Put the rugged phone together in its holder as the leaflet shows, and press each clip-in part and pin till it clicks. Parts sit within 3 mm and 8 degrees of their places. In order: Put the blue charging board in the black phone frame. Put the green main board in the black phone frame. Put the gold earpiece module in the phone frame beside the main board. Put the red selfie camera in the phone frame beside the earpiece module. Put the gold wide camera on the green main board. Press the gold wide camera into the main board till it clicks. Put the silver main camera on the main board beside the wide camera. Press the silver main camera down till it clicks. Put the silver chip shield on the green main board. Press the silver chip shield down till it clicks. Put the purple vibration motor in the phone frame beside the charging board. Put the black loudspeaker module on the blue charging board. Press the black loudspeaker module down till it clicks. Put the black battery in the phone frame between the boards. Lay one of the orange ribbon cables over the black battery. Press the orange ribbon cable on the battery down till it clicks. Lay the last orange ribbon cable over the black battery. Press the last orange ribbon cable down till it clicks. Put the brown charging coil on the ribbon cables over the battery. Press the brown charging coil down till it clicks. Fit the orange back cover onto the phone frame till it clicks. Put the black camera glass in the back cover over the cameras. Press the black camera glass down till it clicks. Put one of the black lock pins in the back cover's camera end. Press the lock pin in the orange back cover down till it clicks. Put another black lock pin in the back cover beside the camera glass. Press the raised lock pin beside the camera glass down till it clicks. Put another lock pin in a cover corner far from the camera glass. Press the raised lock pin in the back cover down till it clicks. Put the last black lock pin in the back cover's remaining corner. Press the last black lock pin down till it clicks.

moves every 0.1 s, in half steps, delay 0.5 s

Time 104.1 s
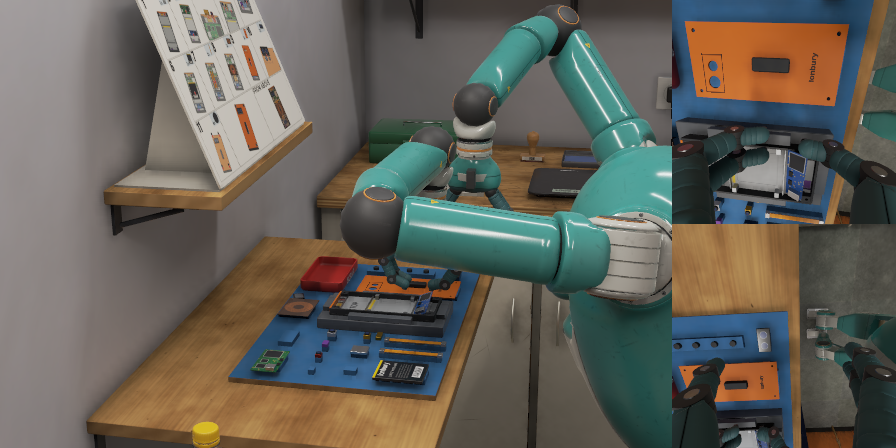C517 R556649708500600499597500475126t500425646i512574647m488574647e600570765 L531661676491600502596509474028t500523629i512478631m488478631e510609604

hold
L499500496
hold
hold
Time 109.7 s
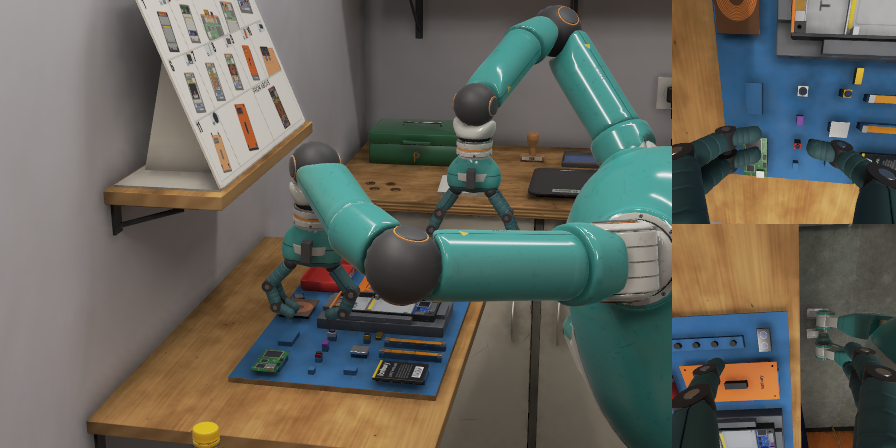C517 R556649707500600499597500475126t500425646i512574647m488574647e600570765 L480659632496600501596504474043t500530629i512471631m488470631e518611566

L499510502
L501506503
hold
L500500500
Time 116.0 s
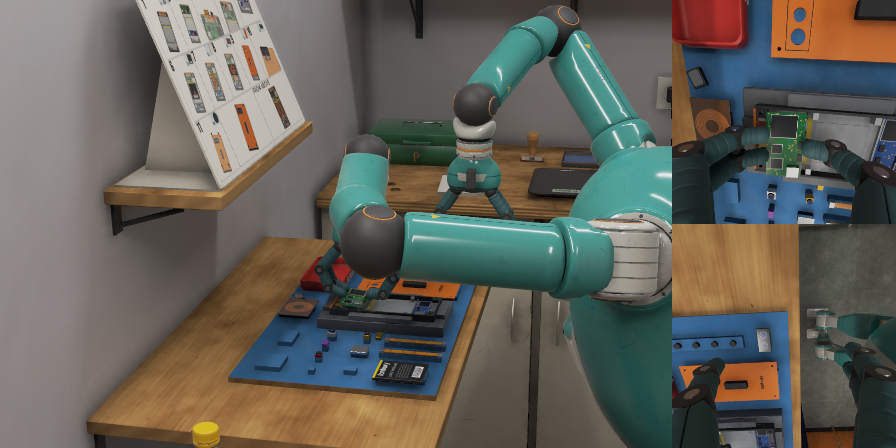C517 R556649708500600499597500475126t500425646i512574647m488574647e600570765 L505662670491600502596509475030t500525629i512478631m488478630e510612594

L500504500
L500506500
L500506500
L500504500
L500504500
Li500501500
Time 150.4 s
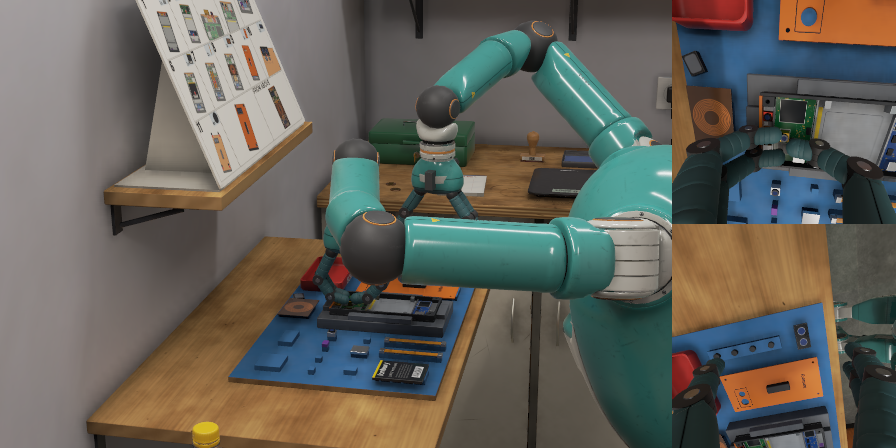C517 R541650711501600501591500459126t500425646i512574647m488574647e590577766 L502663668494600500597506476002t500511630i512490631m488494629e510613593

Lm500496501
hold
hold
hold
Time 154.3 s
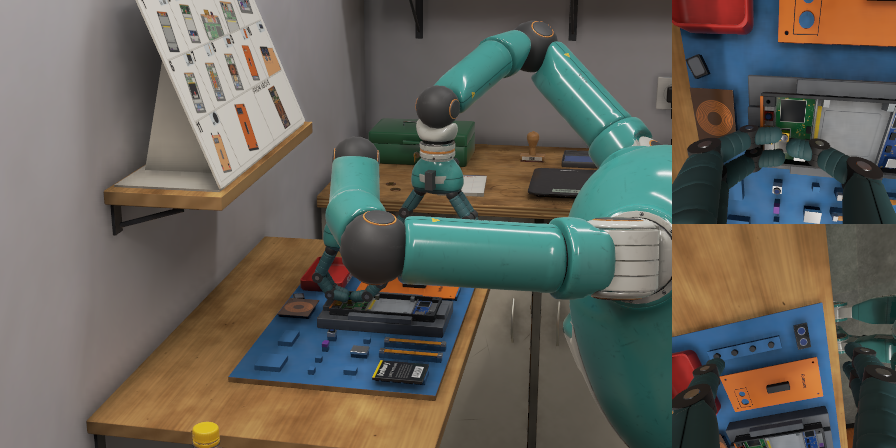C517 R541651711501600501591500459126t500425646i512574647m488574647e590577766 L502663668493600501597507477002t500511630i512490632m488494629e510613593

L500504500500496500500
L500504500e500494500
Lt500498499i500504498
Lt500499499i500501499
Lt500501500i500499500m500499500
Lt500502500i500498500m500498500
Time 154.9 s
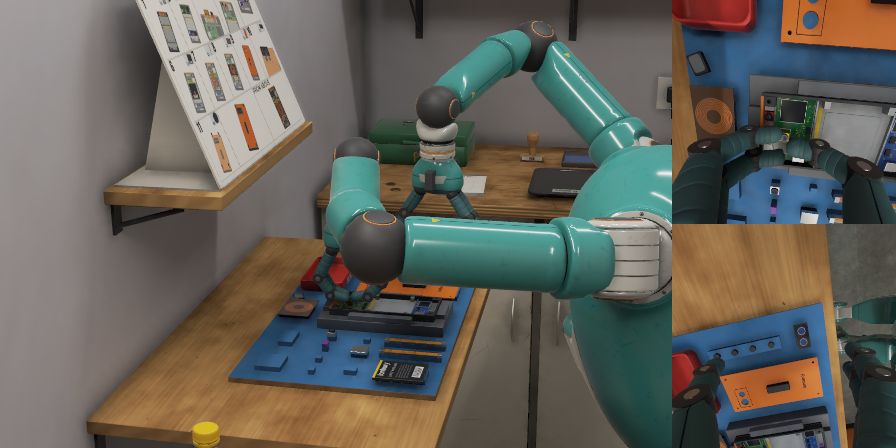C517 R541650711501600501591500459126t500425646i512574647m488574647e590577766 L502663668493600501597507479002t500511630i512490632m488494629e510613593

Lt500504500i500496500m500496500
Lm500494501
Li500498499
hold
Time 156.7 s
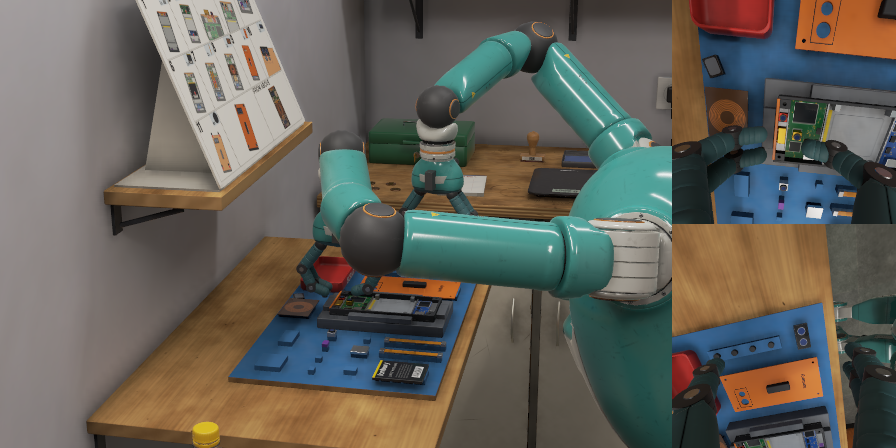C517 R541651711501600501591500459126t500425646i512574647m488574647e590577766 L497661670499600499598500479034t500526629i512476631m488475631e510612597

L502516501
L502518501
L500520500t500501502
L500522500t500502503
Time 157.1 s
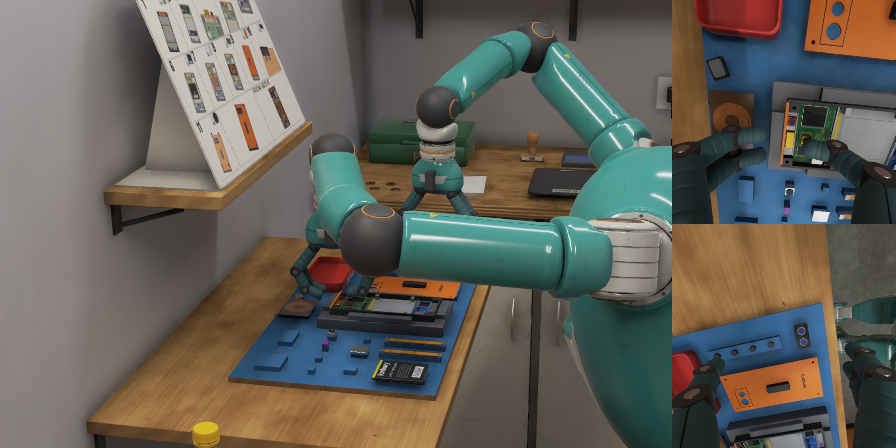C517 R541650711501600501591500459126t500425646i512574647m488574647e590577766 L497662670499600499598500479034t500526629i512475631m488475631e510613597

Lt500502504
Lt500503506
hold
Lt500504507
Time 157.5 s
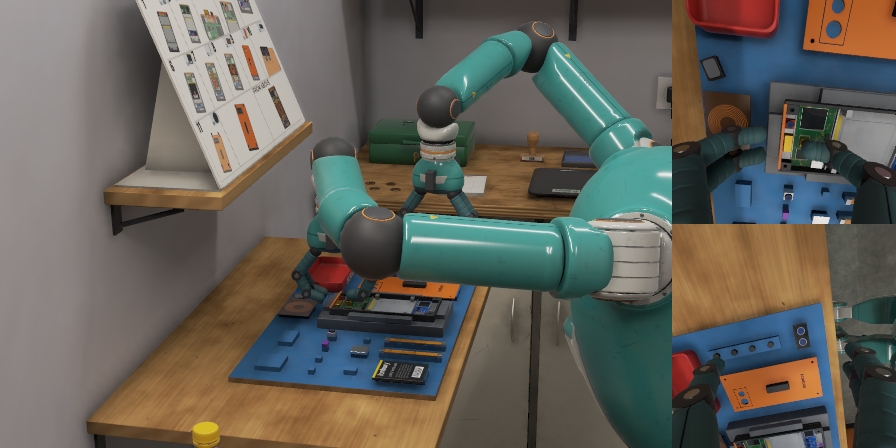C517 R541650711501600501591500459126t500425646i512574647m488574647e590577766 L497663670500600499598500479033t500525626i512475631m488475631e509614597

Lt500504507
Lt500505507
L497518501t500505508
L496506501t500506508
L494492498t500501505i500504500m500504500
L495482488499500504500t500497501i500505500m500505500
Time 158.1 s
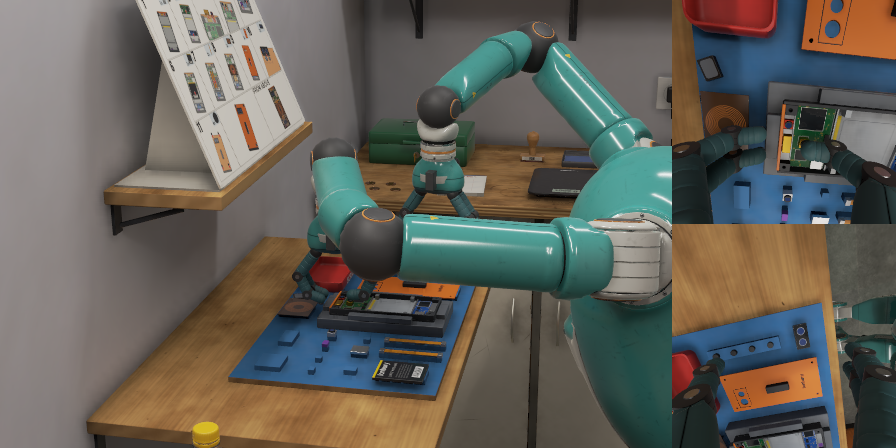C517 R541650711501600501591500459126t500425646i512574647m488574647e589577766 L497663670500600499598500479032t500524627i512475631m488475631e509614597

L496476472496500505500t500495498i500505500m500505500
L498476447494502506500t500495498i500505500m500505500
L496486427491502510500t500496499i500504500m500505500
L492498418488502511500i500503500
L494510420487502508500t500497500
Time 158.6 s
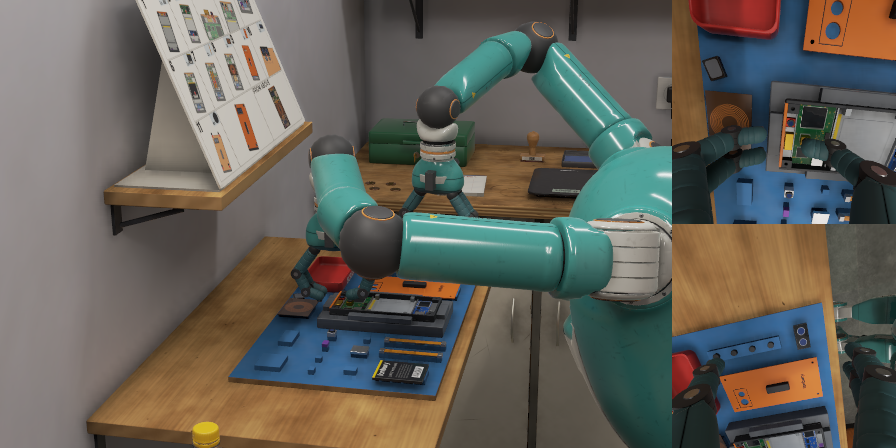C517 R541651711501600501591500459126t500425646i512574647m488574647e589577766 L497662670500600499598500479032t500526632i512477631m488477631e510613597

L496522440490502505500t500499498i500502499m500502499
L497528463494502505500t500496497i500505498m500505498
L499524483t500499499i500502499m500501499
L499516496t500500501i500499501m500499501
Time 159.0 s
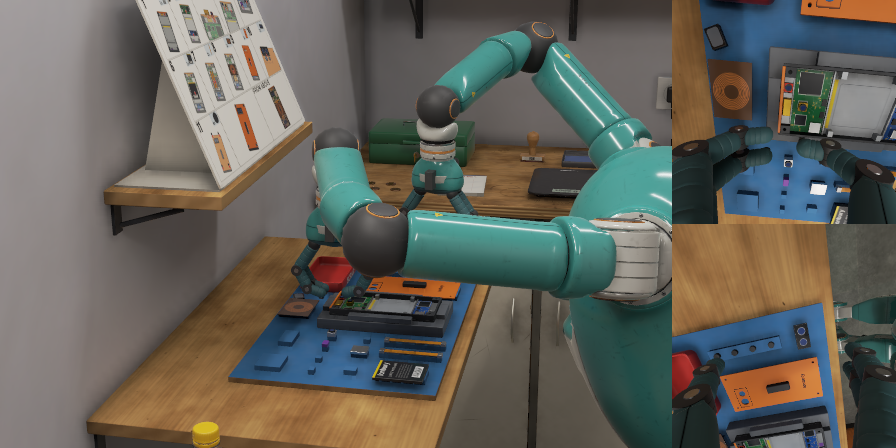C517 R541650711501600501591500459126t500425646i512574647m488574647e590577766 L496658658494600494597505477020t500520630i512483631m488483631e511610586

L498510499
L500506500i500498501m500498501
L500504500
hold
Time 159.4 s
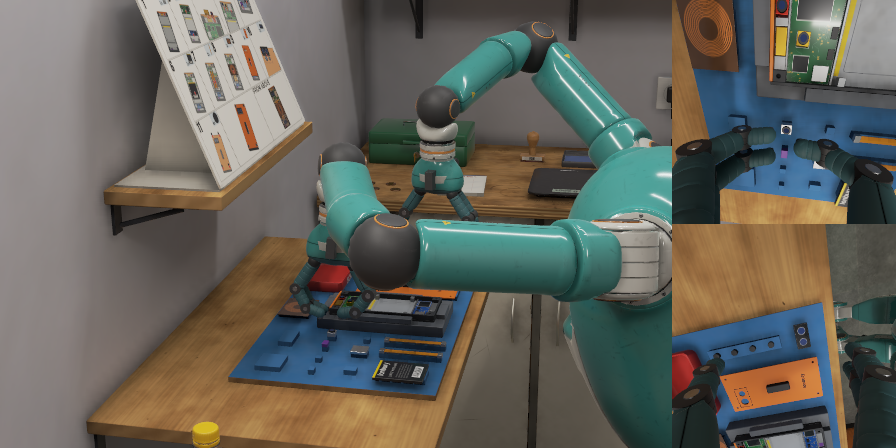C517 R541650711501600501591500459126t500425646i512574647m488574647e590577766 L495663646490599488597507475013t500516628i512486629m488487629e513611579

hold
hold
hold
L500504500
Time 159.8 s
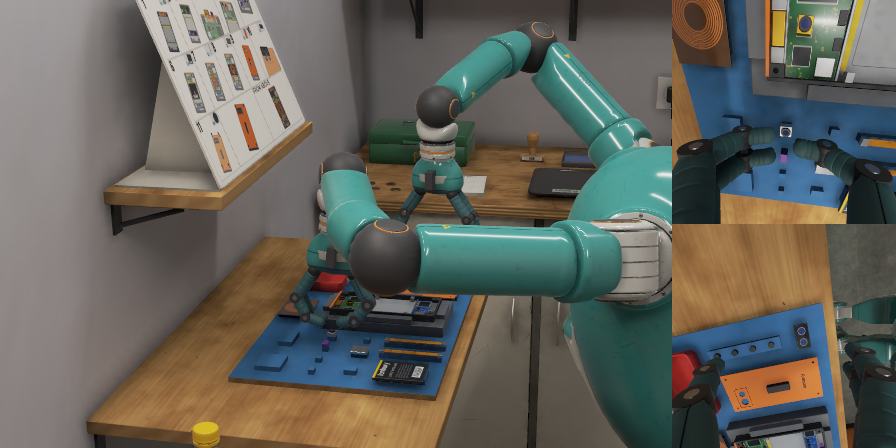C517 R541650711501600501591500459126t500425646i512574647m488574647e590577766 L495664646490599488597507475016t500517629i512484631m488485631e513612579

L500508500498502499500
L500512500
L500512500500502500500
L500508500
hold
L500502500
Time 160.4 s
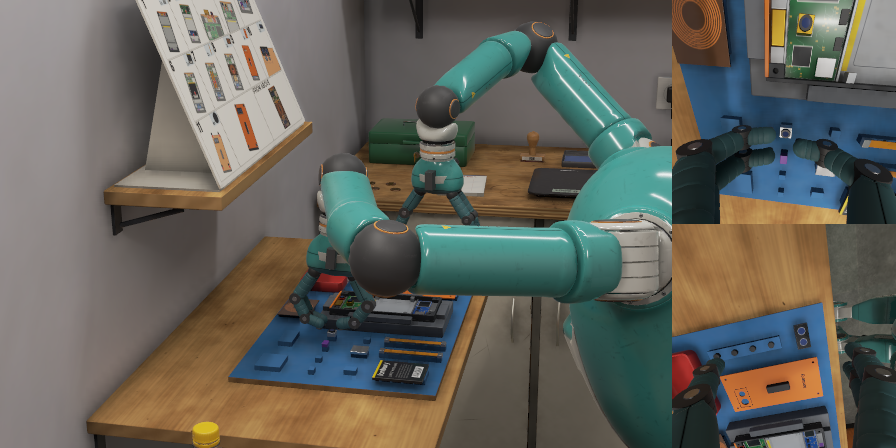C517 R541650711501600501591500459126t500425646i512574647m488574647e590577766 L495665646490599487596507475016t500517629i512484631m488484631e512612579

Lt500494500i500505500m500505500
hold
Li500505500m500505500
Lt500497500i500505500m500505500
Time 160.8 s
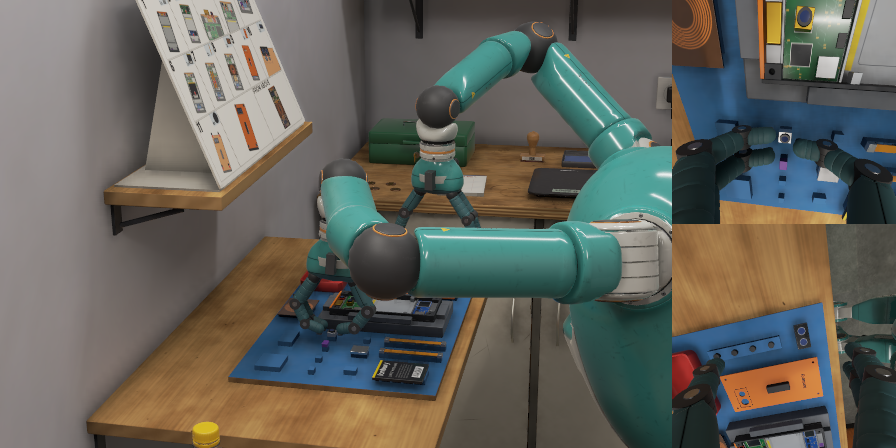C517 R541650711501600501591500459126t500425646i512574647m488574647e590577766 L494667646490599488596507474016t500517629i512484631m488484631e512613579

Lt500502500i500500499m500505500
Li500500499m500505500
Lt500499499i500502499m500500499
Lt500497498i500503499m500500499
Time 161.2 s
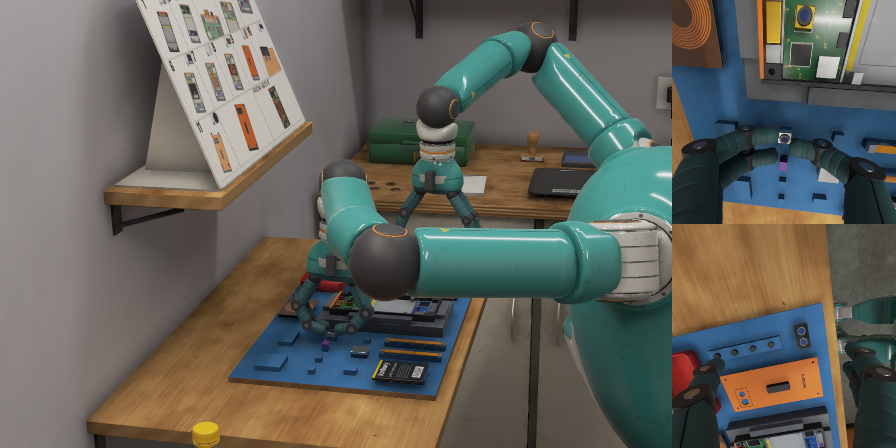C517 R541650711501600501591500459126t500425646i512574647m488574647e590577766 L495667646490599488596507474007t500513630i512488631m488488631e512613579

Lt500496498i500504499m500500499
Lt500499500i500501500
Lt500497499i500502499m500502500
Lt500497498i500503498
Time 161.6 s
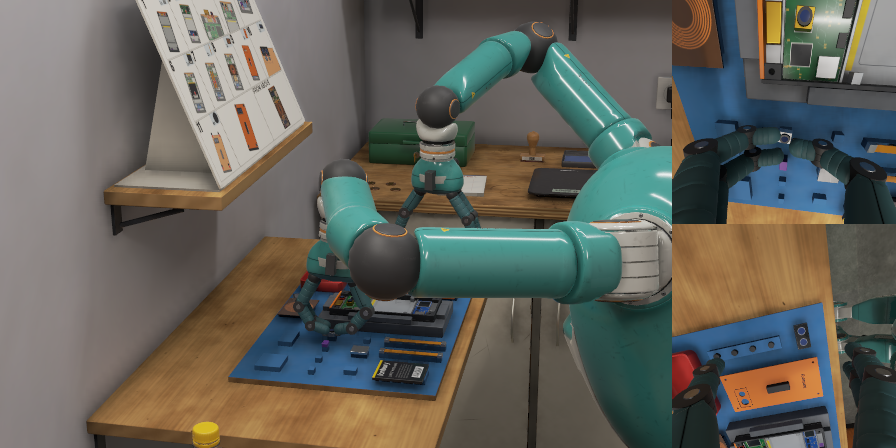C517 R541651711501600501591500459126t500425646i512574647m488574647e590577766 L494667646490599488596507474005t500513629i512489630m488493630e512613579

Lt500496498
Li500504498m500501499
hold
hold
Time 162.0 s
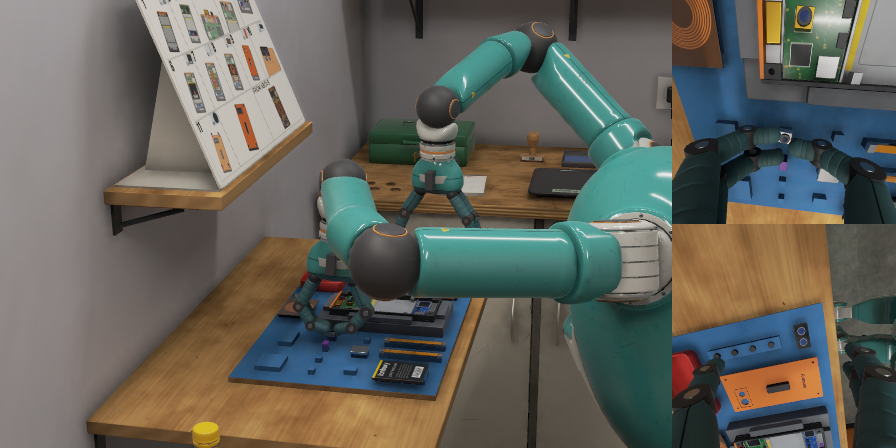C517 R541650711501600501591500459126t500425646i512574647m488574647e590577766 L495667646490599488596507474005t500513630i512489631m488493630e512613579

L500496500
L500490500
L504472508500498500500
L508460521500494500500e498476520
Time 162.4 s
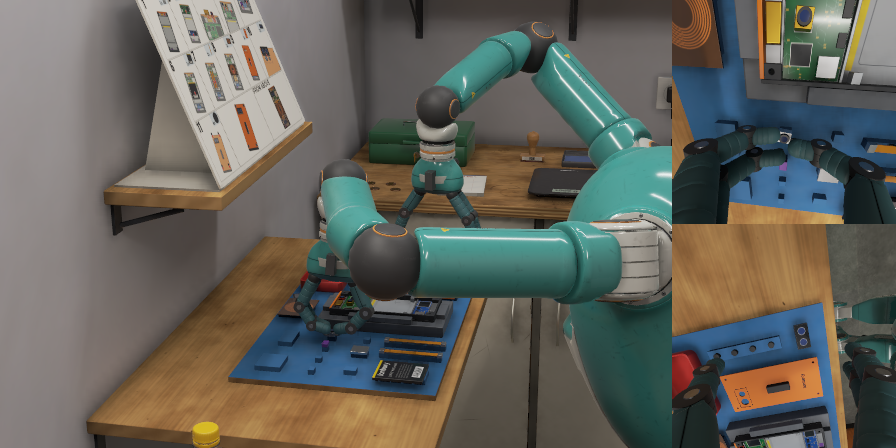C517 R541650711501600501591500459126t500425646i512574647m488574647e590577766 L495667646490599488596507474004t500512630i512488631m488495629e512613579

L519460552500484500500e494462553
L528470578500474500500e492460577
L526488576500476500500e494474578
L520504555500482500500
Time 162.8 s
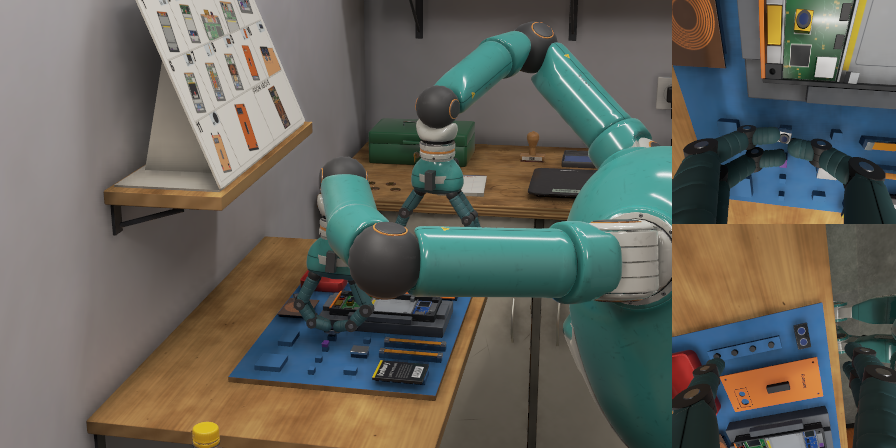C517 R541651711501600501591500459126t500425646i512574647m488574647e590577766 L495664646490599488596507475004t500512630i512488631m488495629e512612579

L512514529
L504516508
L500510500
L500506500
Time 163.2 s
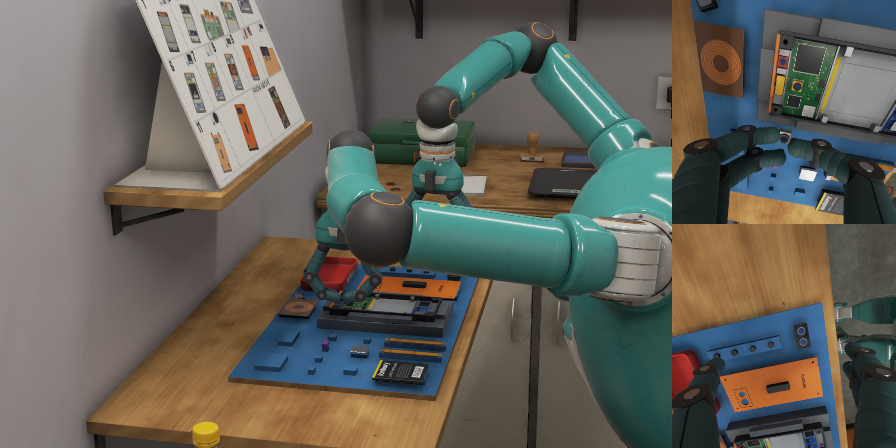C517 R541650711501600501591500459126t500425646i512574647m488574647e590577766 L500658661491599486599507491004t500512630i512488631m488495629e511605593

hold
hold
hold
hold
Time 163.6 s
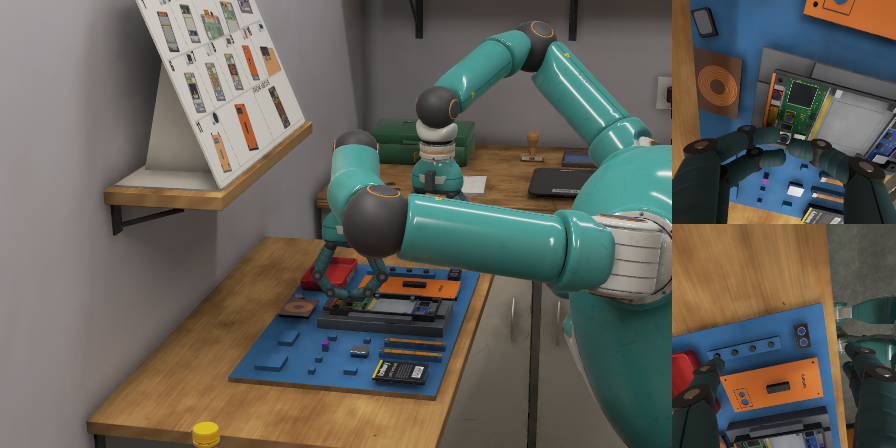C517 R541651711501600501591500459126t500425646i512574647m488574647e589577766 L501661663492599486600507493004t500512630i512488631m488495629e511606597

hold
L499504497500498500500
L499508497500496500500
L501508498
L500506500
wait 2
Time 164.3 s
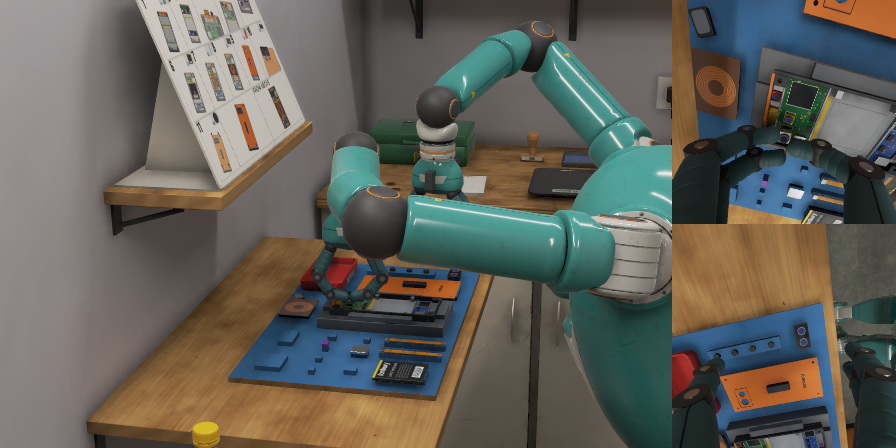C517 R541650711501600501591500459126t500425646i512574647m488574647e590577766 L501661663492599486600507494004t500512630i512488631m488495629e511606596

hold
hold
hold
L500502500500506500500
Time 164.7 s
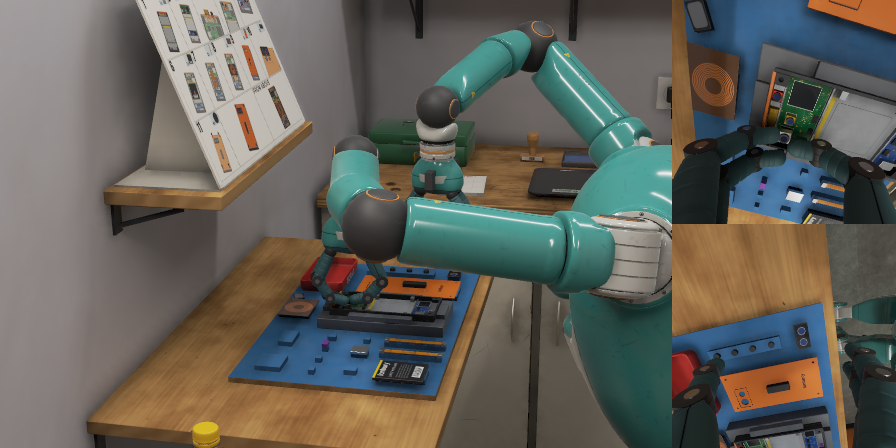C517 R541650711501600501591500459126t500425646i512574647m488574647e590577766 L501662663492599486600507495004t500512630i512488631m488495629e510607596

L500502500500510500500
hold
Lt500498499i500504498
Lt500499500i500501500
Lt500501500i500499500m500499500
Lt500502500i500498500m500498500
Lt500504500i500496500m500496500
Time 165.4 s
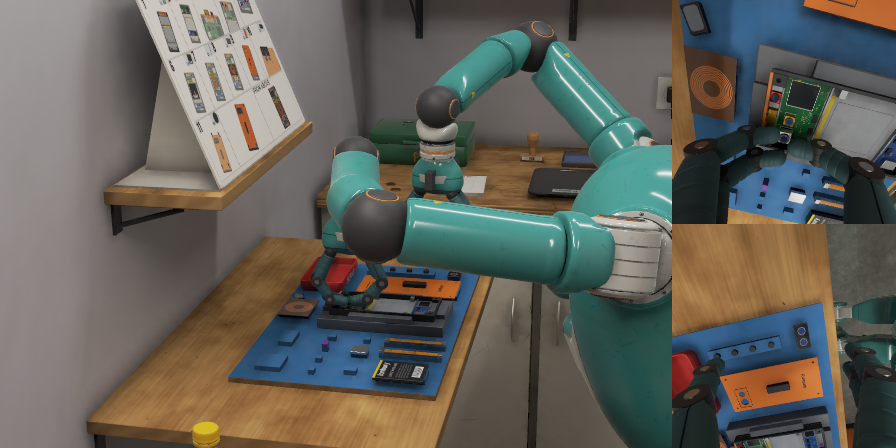C517 R541651711501600501591500459126t500425646i512574647m488574647e590577766 L501663663491599486599507490004t500512630i512488631m488495629e510607596

Lt500503500i500498500m500492501
hold
hold
hold
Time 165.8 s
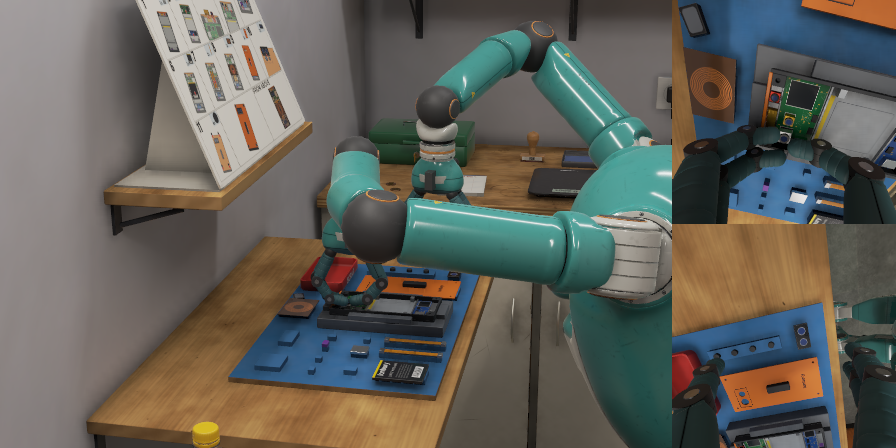C517 R541651711501600501591500459126t500425646i512574647m488574647e590577766 L501663663491599486599507490004t500513630i512488631m488495629e510607596

Lm500499501
hold
hold
L498492499504486499500t500502500i500498500m500497500
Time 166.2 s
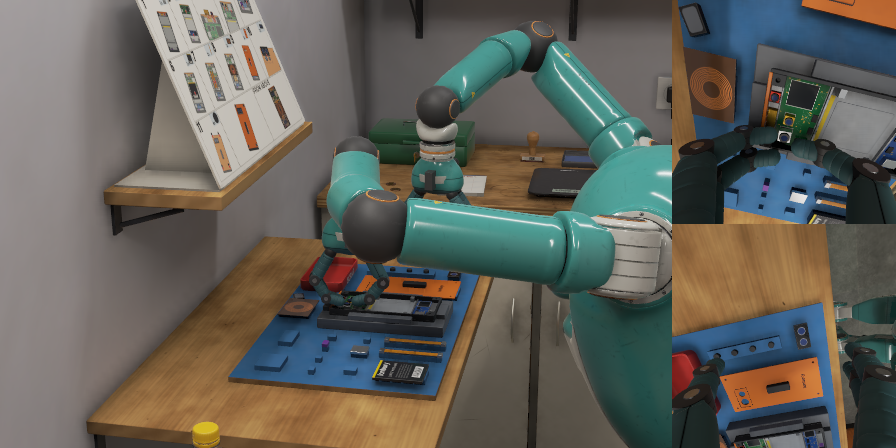C517 R541651711501600501591500459126t500425646i512574647m488574647e590577766 L501663663491599486599507490012t500516630i512485631m488487630e510607596

L494486500509470499500
L488488498516452497500
L484496497518440495500
L486502498514446494500
L490506499510460495500
L495506503507478498500
